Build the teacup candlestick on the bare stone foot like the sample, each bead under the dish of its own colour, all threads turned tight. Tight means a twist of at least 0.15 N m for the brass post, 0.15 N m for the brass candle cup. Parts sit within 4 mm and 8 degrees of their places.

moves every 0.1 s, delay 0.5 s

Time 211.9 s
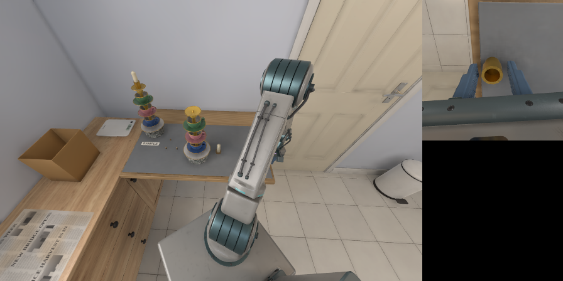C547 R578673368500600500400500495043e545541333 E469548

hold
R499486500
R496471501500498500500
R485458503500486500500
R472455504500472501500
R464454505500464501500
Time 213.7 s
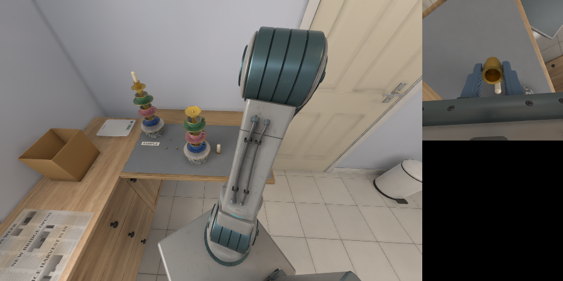C547 R546627372500600500458500409028e524521302 E469548

R452465507500462500500
R452466507500463500500
R451467507500463500500
R451467507500463501500
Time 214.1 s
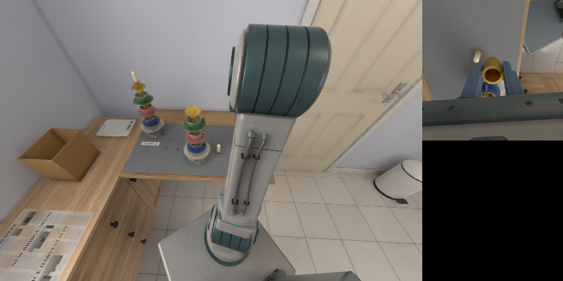C547 R529610375501600500510500400028e519519294 E469548

R451468507500463501500
R453470506500464501500
R458474506500468500500
R471489504500478500500
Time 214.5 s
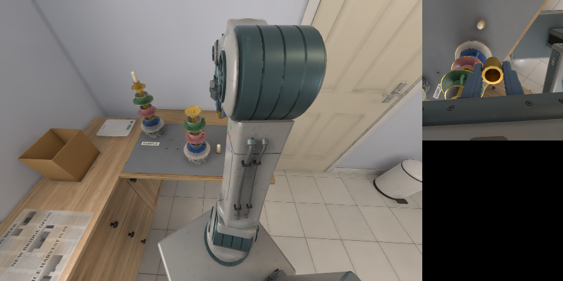C547 R508594378501600500563500423028e516518293 E469548

R485504502500489501500
R496509501500496501500
hold
hold
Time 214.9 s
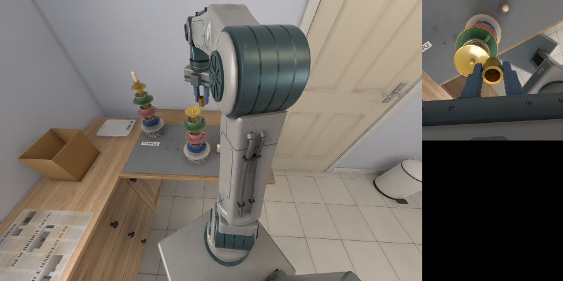C547 R491583380500600500591500458028e514519296 E469548

hold
R500511502
R500521503
R500525503
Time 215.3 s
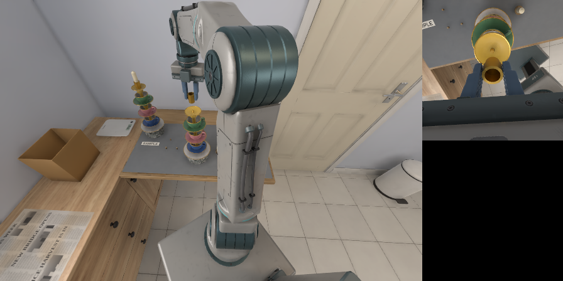C547 R483582381500600500598500478028e513520300 E469548

R500520501
R501511500
hold
R500500500
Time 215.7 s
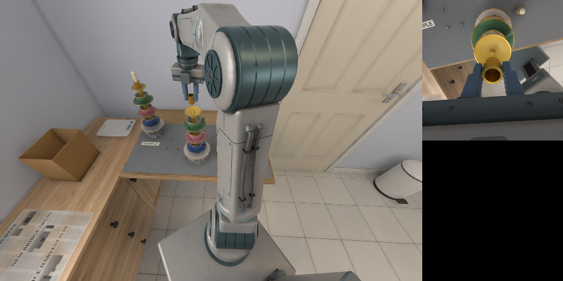C547 R483584382500600500598500478028e513520300 E469548

hold
hold
R500501500
R501503500
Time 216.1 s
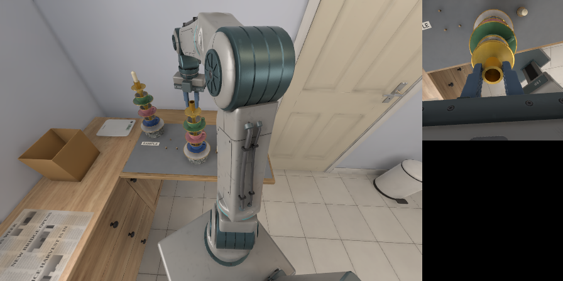C547 R483591383500600500598500478028e513520302 E469548

R501505499
R500505499
R500505500
R500506500
R500504500
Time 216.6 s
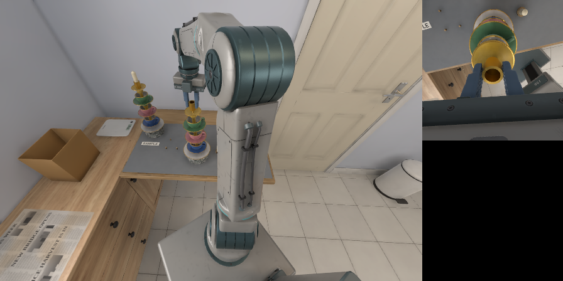C547 R483591383500600500598500478028e513520302 E469548

R501500500
hold
hold
hold
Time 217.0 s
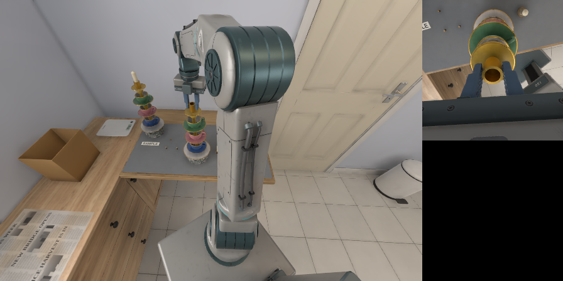C547 R483593382500600500598500478028e513520302 E469548

hold
hold
R500500499500523500500
R500500499499547500500
R501500499499561500500
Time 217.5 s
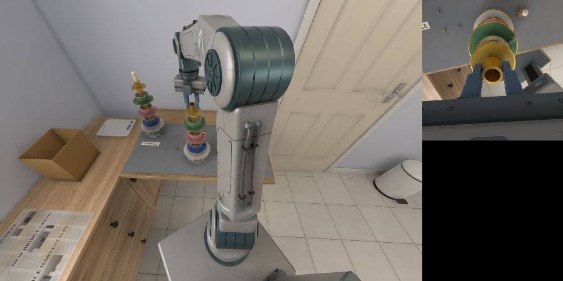C547 R483593383500600500598500478028e513520302 E469548

R501500499499561499500
R501500499499561499500
R501500499498561500500
R501500499498562500500
R501500498498562500500
